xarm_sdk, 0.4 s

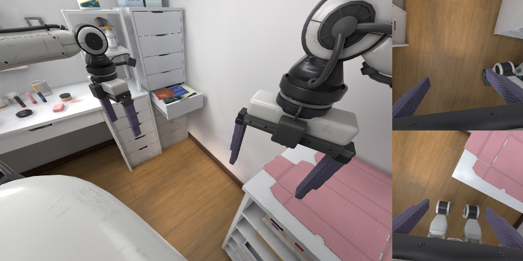R 371 34 179, 0 0 -100, 0 -100 0, 128. L 324 491 133, 0 0 -100, 0 -100 0, 128. Base. Head 35 40. Camera 140 49 449, 62 44 -64, 58 -82 0
right.set_servo_cartesian([371.1, 34.0, 178.6, -179.9, 0.0, -0.1])
right.set_gripper_position(850)
left.set_servo_cartesian([324.4, 490.9, 133.1, -179.9, 0.2, 0.0])
left.set_gripper_position(850)
base.move(0.0, 0.0, 0.0)
head.move(35.3, 40.1)

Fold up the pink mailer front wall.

right.set_servo_cartesian([371.0, 34.1, 178.7, -180.0, 0.0, 0.0])
left.set_servo_cartesian([324.5, 490.9, 133.2, -180.0, 0.0, 0.0])
base.move(0.0, 0.0, -10.2)
